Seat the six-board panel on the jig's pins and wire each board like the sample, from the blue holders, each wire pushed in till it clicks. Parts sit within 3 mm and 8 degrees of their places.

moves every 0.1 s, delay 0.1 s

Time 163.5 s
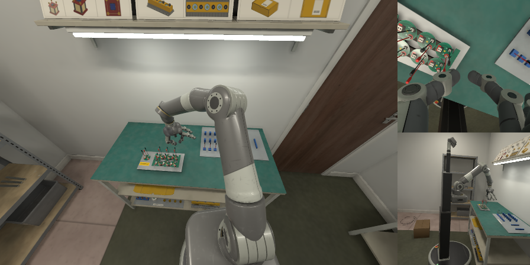C546 R470674396510599506587488547012t500481675i530619661m500517678r470621660e525556333 E493546

R529509509500483499500i500505496
R529509510500482499500r500502498
R529509510501482499500
R529509510501483500500e522502503
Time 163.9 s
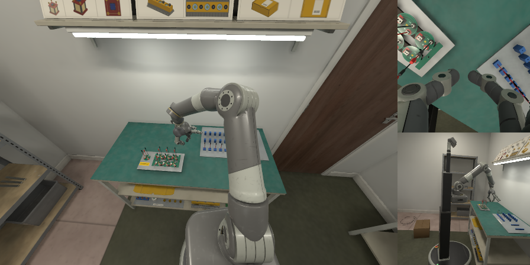C546 R483678400509599510571486569013t500481676i530624657m500517678r470624657e533556333 E493546

R529509510501483500500e523503503
R530510510501483499500e522503502
R529510510501483499500e521503502
R529510509500483500500
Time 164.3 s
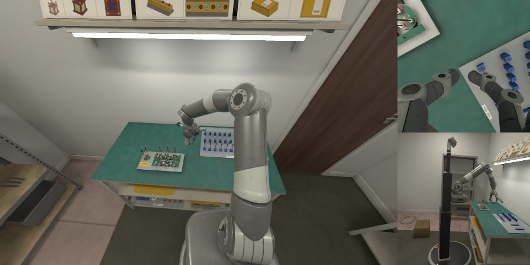C546 R495682405507599513550485585013t500481676i530624657m500517678r470624657e544557335 E493546

R529509510500482500500
R529509510501482499500
R528509510501483499500
R527510510501484500500
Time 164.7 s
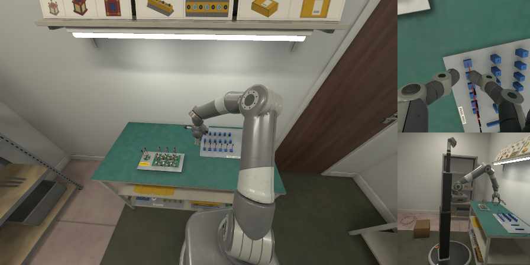C546 R508686409504599515524484596013t500481676i530624657m500517678r470624657e553559335 E493546

R524509508501486500500
R517508505501490499500
R508505503500495499500
hold
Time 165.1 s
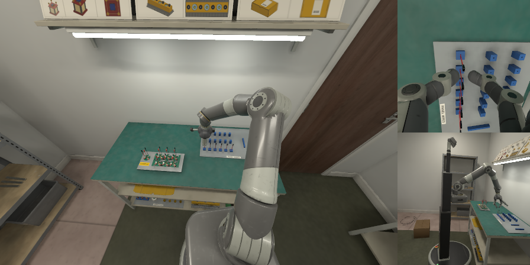C546 R516690411502599516508483598013t500481676i530624657m500517678r470624657e559562335 E493546

R500500500500500500500
hold
hold
R500503501
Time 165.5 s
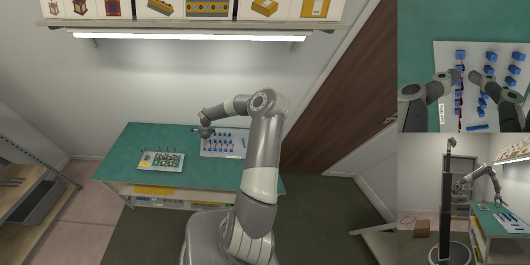C546 R516690411502599516508483598013t500481676i530624657m500517678r470624657e559562335 E493546

R500507501
R500511501500499500500
R499513501e503509505
R499512500
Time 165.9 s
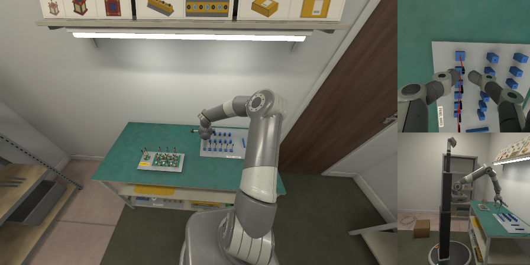C546 R515694412502599516507484598013t500481676i530624657m500517678r470624657e559564337 E493546

R500510501t500504500m500496500
R500505500501501501500m500495500
R500502500501502501500t500504500m500495500
Rt500504500m500495500
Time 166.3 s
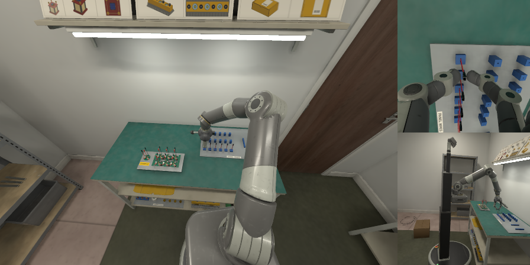C546 R516697412501599517509483598006t500484676i530624657m500513678r470624657e559566338 E493546

Rt500504500m500495500
Rt500504500m500494500
Rt500502499m500495498r500500501
Rt500506497i500495504m500489494r500495505
R500500500t500510495i500493506m500483491r500493506
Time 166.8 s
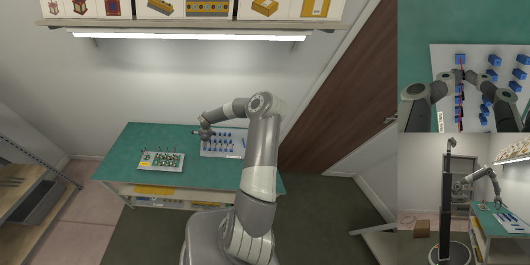C546 R515697412501599517509483598001t500486676i530624657m500511679r470625657e559566338 E493546

R500497500i500492506r500491508
R500494499t500511495i500492506m500483492r500492507
R500493499i500492506r500492506
R500491499i500492505r500493505
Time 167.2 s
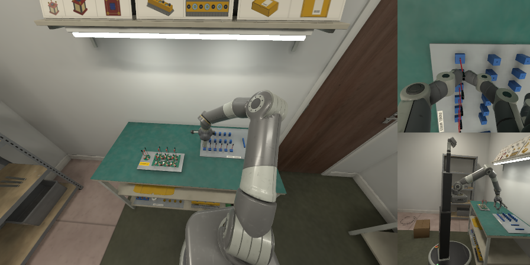C546 R515695412501599517509483598000t500487675i530615665m500510678r470615665e559564337 E493546

R499483500i500492505r500495503
R499473500499500500500i500492505
R497462499i500492505r500502499
R493453498i500492505
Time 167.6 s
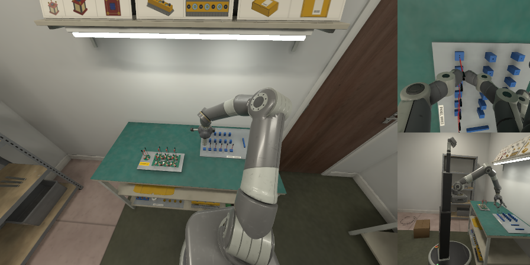C546 R515686412501599517509483598000t500487675i530605671m500510678r470604673e559559333 E493546

R488451495i500492504r500504497e497479483
R483453494499500500500e495482484
R479456493e490484486
R473459491i500498501e487486488
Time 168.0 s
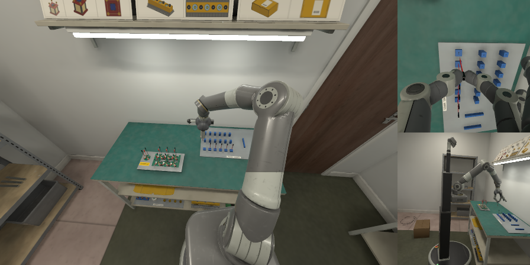C546 R510667410501599517509483598000t500487675i530597675m500510678r470604673e558552327 E493546

R467464488499500500500
R463469486
R459475485498500500500
R457479485
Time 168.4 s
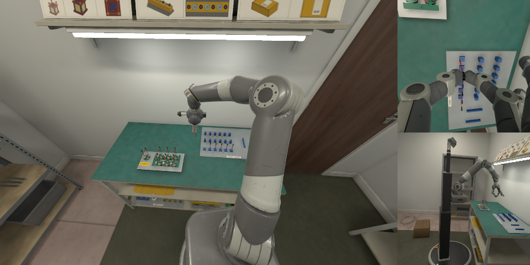C546 R494649404501599515509485598000t500487675i530595676m500510678r470602674e548545321 E493546

R455484484e479499501
R454488483e479501503
R453491483e478502505
R452493483499499500500
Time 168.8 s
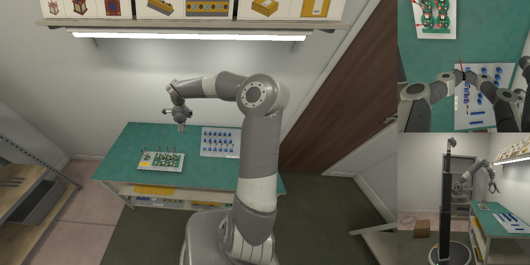C546 R476643398501599514509486599000t500487675i530595676m500510678r470602674e541544321 E493546

R452497482
R453501483
R454506483
R455512483
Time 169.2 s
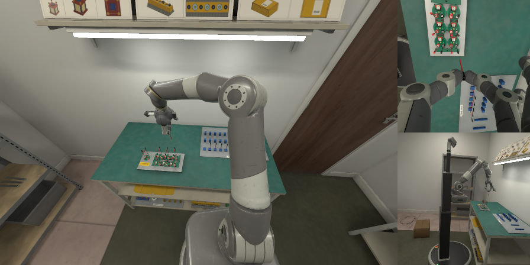C546 R453642390502599513509487599000t500487675i530595676m500510678r470602674e527547325 E493546

R457520484499500501500e474517512
R461527486e475520514
R468535489e477520513
R474540490e479521513
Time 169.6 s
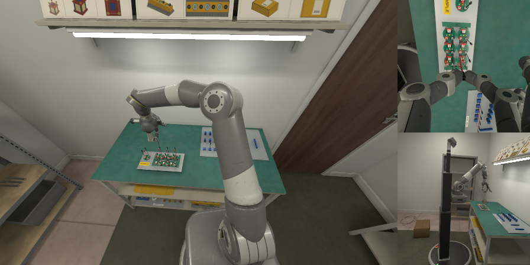C546 R434652383501599512509488599000t500487675i530595676m500510678r470602674e515556330 E493546

R480545492e482523514
R487548495500500501500
R492548498
R496544498499499501500
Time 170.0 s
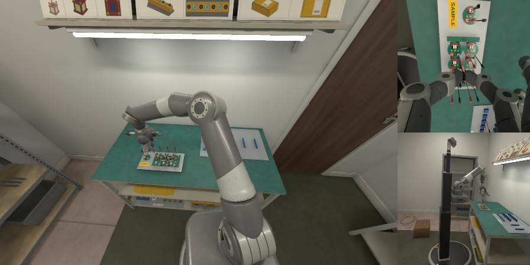C546 R426673380501599511509489599000t500487675i530595676m500510678r470602674e507566336 E493546

R499533499
R500521500
R500510500
hold
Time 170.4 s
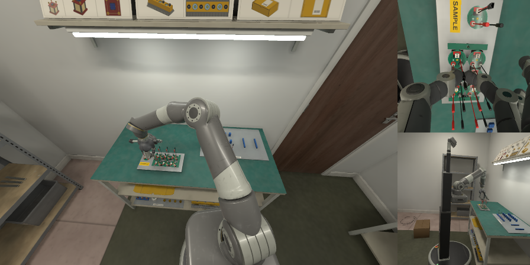C546 R425686380501599510508490599000t500487675i530595676m500510678r470601674e505571339 E493546

hold
hold
hold
R500502497
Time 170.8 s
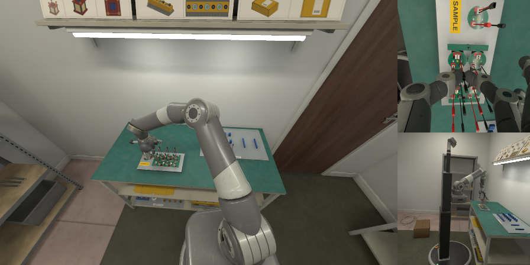C546 R425686380501599511508489599000t500487675i530595676m500510678r470601674e505571339 E493546

R500504495
R500504497
R500504499
R501504500
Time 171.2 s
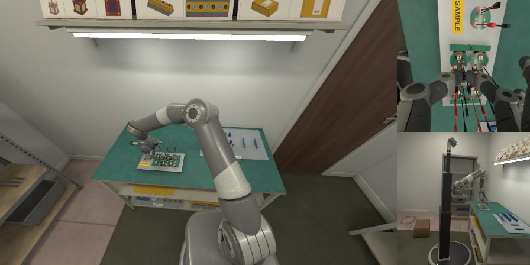C546 R425687379501599511508489599000t500487675i530595676m500510678r470602674e505571339 E493546

R501504500
R500504500
R500505500
hold
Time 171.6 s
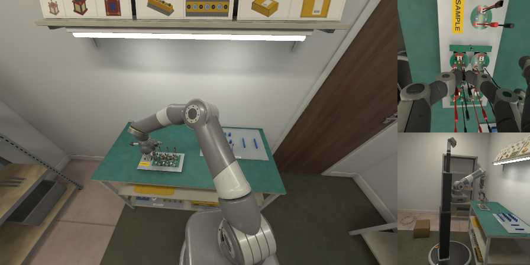C546 R425689379501599511508489599000t500487675i530595676m500510678r470601674e505572339 E493546

hold
hold
hold
R500502500t500513494i500501499m500479490r500507496
R500503500t500520490i500502499m500469482
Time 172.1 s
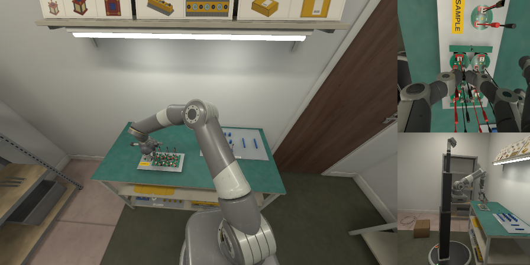C546 R425690379501599511508489599000t500487675i530595676m500510678r470602674e505572339 E493546

R500505500t500521489i500501500m500467480e500505503
R500507500t500521489e500506504
R501509500i500498501m500467481
R501511499t500520490
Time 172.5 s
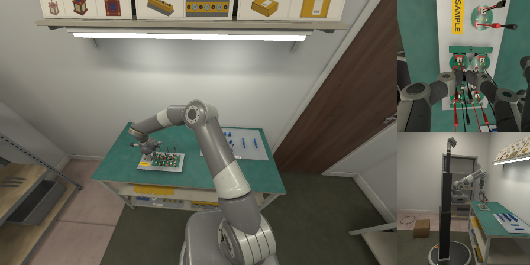C546 R425691379500599511508489599000t500488674i530596676m500510677r470607671e504574341 E493546

R501511499
hold
hold
R501505500t500510496m500481492r500501500
R501501500t500499500m500499500
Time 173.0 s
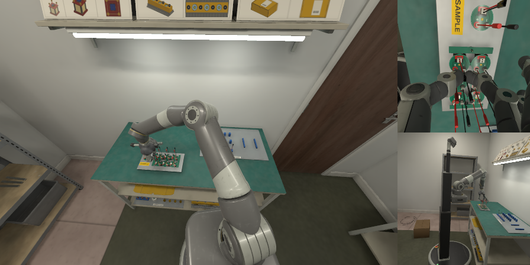C546 R425692379500599511508489599000t500489674i530594677m500510677r470607671e504574341 E493546

R501500500t500499500m500501500
R501499500t500498500m500502500r500500501
R501497500t500497500m500503500r500500501
R500494500m500502499r500499501
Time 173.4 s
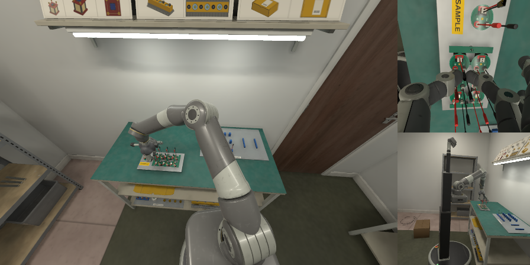C546 R425691379501599511508489599003t500486674i530594677m500513678r470608671e505573340 E493546

R500488499t500497499
R500483499t500499500
R501475500i500504498m500502500r500503498
R504469502t500499501i500516491m500503501r500510493
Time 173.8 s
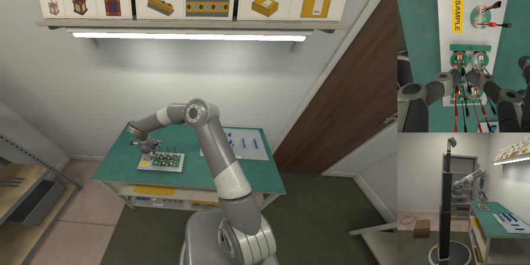C546 R425685379500599511508489599007t500484674i530595677m500514677r470607671e506569338 E493546

R519471506501500499500t500498501i500520488e518483495
R535480511t500498501i500516490r500508494
R546493515t500498501i500514490r500506495
R549503516500501500500t500498501i500510492r500505495
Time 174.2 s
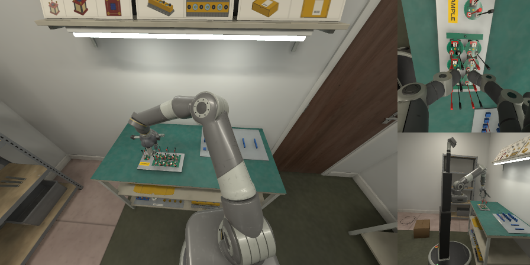C546 R433675382501599512508488599011t500482675i530612666m500517678r470616665e514563336 E493546

R549508517i500509493r500505496
R550509517501500500500r500505496e532494501
R551508516e532495500
R551508516r500505495e530496499
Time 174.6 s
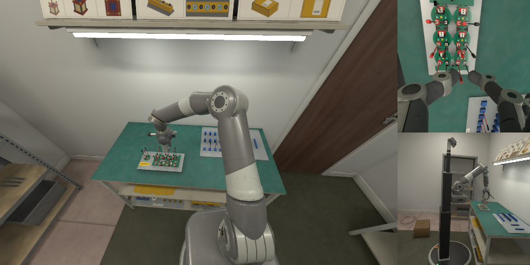C546 R455677389501599513509487599012t500481676i530624657m500517678r470619662e528558336 E493546

R550508516r500504496e529497499
R550508516501500499500r500504496e528498499
R550508517r500503497
R550508516
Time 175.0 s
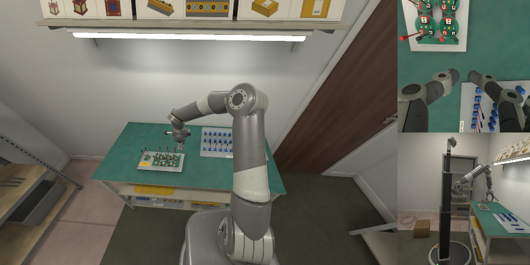C546 R481681396501599514508486599012t500481676i530625657m500517678r470621661e544557334 E493546

R550508516
R550508516501500500500r500503497
R550508516r500503497e527505497
R550508516r500503497e528507498
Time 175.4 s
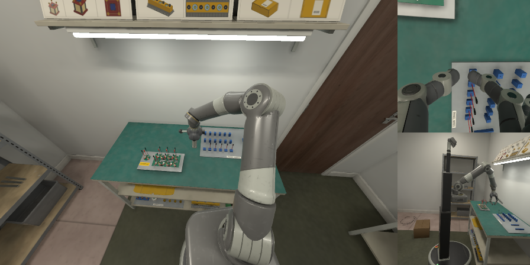C546 R503685403501599515508485599012t500481676i530625657m500517678r470619662e556558333 E493546

R548508516501500500500r500507494e525507498
R543508514e521506499
R532507510501501499500r500508493e515506500
R519506507r500503497e508504500
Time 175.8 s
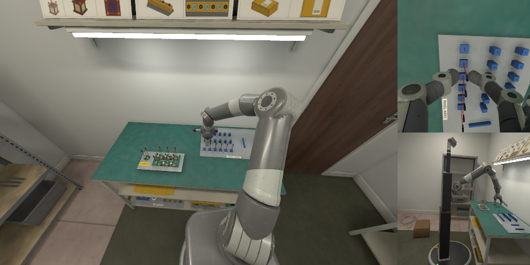C546 R521688409501599516508484598012t500481676i530625657m500517678r470622660e564560332 E493546

R508504503
hold
hold
hold
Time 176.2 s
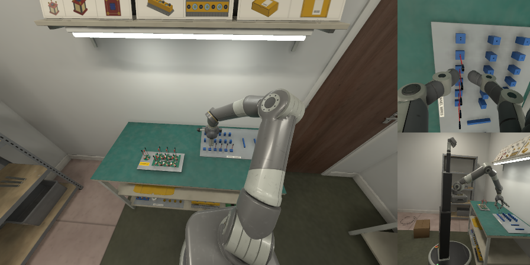C546 R526690411502599516509483598012t500481676i530625657m500517678r470625657e566561332 E493546

R500503500
R500507501500499500500
R500511501
R500514501
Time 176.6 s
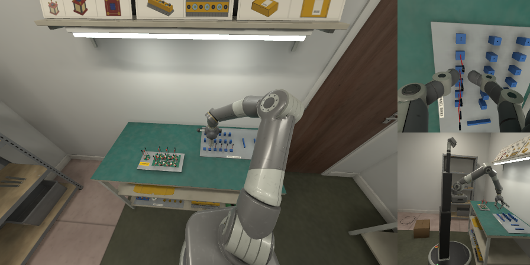C546 R526691411502599516508483598012t500481676i530625657m500517678r470625657e566562333 E493546

R500513501
R499510501t500504500m500496500
R500505500501501500500t500505500m500495500
Rm500495500
